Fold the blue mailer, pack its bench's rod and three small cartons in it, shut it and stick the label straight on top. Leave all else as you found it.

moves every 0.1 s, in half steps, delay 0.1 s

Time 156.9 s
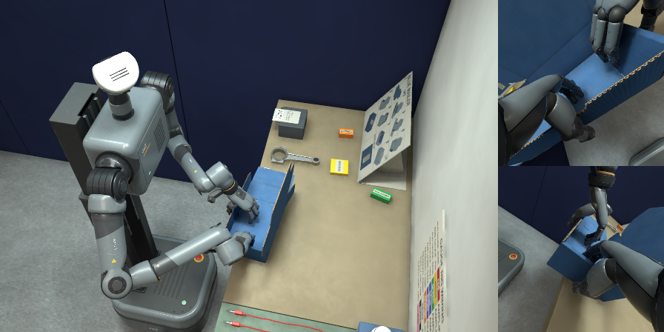C550 R481891478502600505532495594039t517531623i527586624m506587624r484586621e391839424 L481895518486599504406486532065t517494623i527411625m506414624r484418621e413860596

R502498498t502517493i499485498m500492499r500496500
R502496500t501513495i499486498m500493499r500496499
Rt502513495r500496500
Rt502515494i499486497r500496500
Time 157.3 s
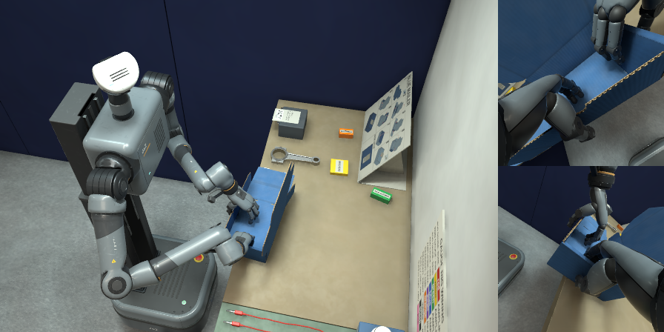C550 R481891478502600505533495594020t518543619i526578625m506579624r484580621e391839424 L481895518486599504406486532064t517494623i527411625m506415624r484418621e413860596

Ri499486497m500495499r500496500
R502498498t502516493
Ri499486498m500494499r500496500
R502498498t502517493
hold
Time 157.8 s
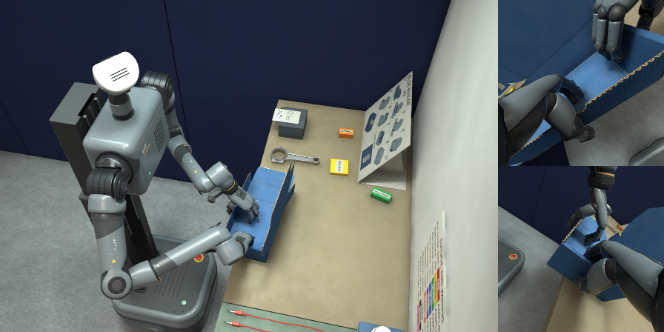C550 R481890478502600505532495594019t518543620i526577624m506578624r485578621e391839424 L481895518486599504406486532064t517494623i527411625m506415624r484418621e413860596

hold
Rt503518492i499485497m500494499r500496499
hold
hold
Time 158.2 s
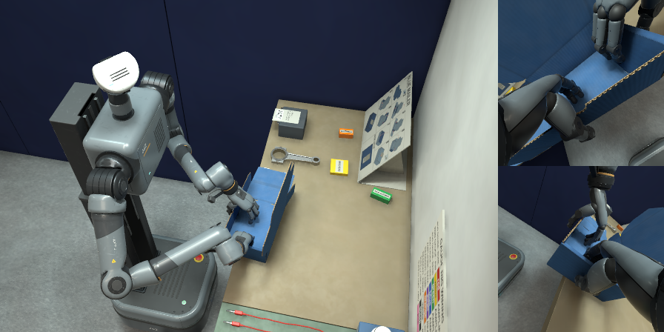C550 R481890478502600505532495594019t518543621i526577625m506578624r485577621e391839424 L481895518486599504406486532064t517494623i527411625m506415624r484418621e413860596

hold
hold
hold
hold
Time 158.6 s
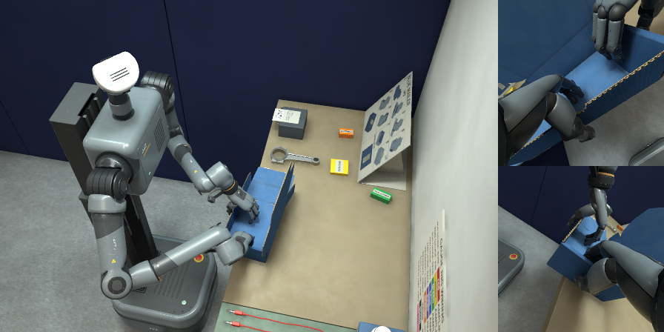C550 R481890478502600505532495594018t518543621i526577624m506578624r485577621e391839424 L481895518486599504406486532064t517494623i527411625m506415624r484418621e413860596

hold
hold
R504498500
hold
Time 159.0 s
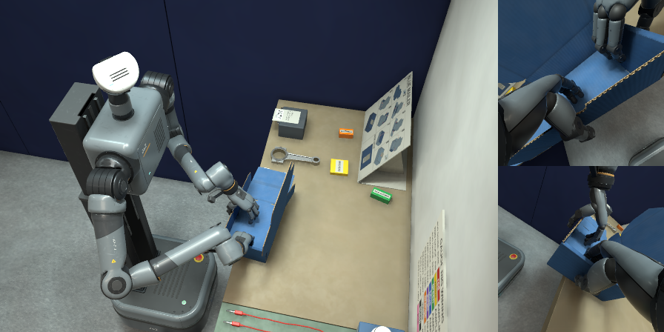C550 R480890478502600505532495594017t518543621i526576624m506577624r485576621e391839424 L481895518487599504406486532064t517494623i527411625m506415624r484418621e413860596

hold
Rt503519491i499486498m500494499
R504498500
hold
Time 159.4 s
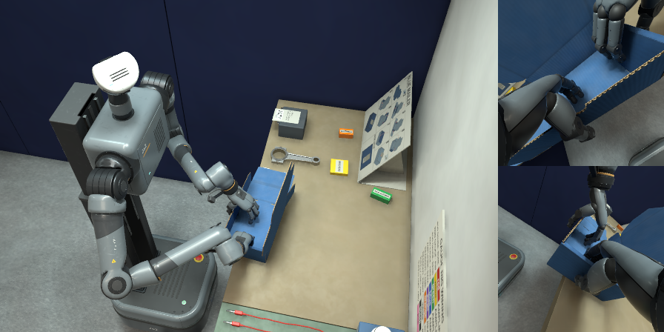C550 R481890478502600505532495594017t518543621i526576624m506577624r485576621e391839424 L481895518487599504406486532064t517494623i527411625m506415624r484418621e413860596

hold
hold
hold
hold
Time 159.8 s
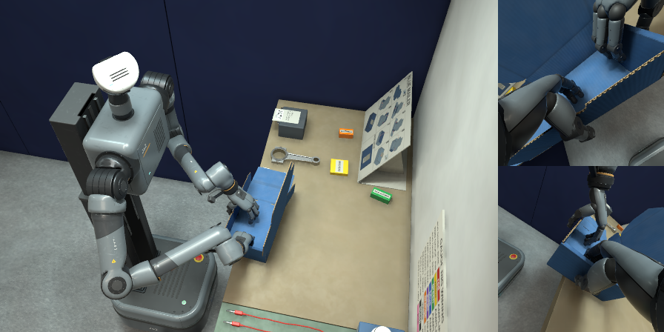C550 R481890478502600505532495594016t518543621i526575625m506576624r485576621e391839424 L481895518487599504406486532065t517494623i527411625m506414624r484418621e413860596

hold
hold
hold
hold
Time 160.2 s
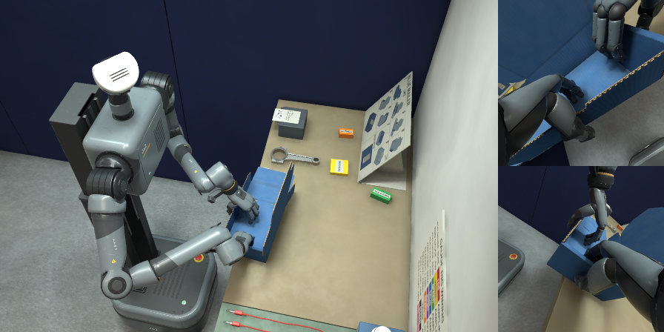C550 R481890478502600505532495594016t518543621i526575625m506576624r485576621e391839424 L481895518487599504406486532065t517494623i527411625m506414624r484418621e413860596

hold
Rt503520490i499486497
hold
hold
